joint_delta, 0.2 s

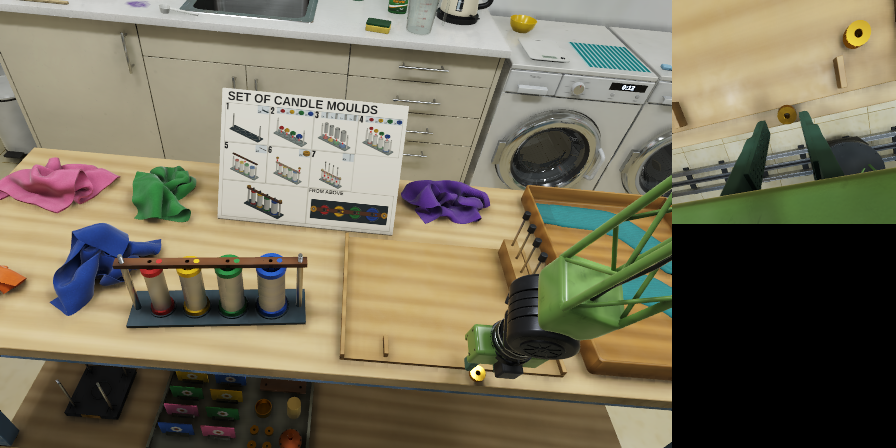R joints 7 30 132 -55 7 79, 680 -106 45, 22 -13 -97, -54 -84 0, 39. Torso joints 570. Base. Camera 475 374 760, 60 -41 -68, -50 -86 8

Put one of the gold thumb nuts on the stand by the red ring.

R506519495581497415500
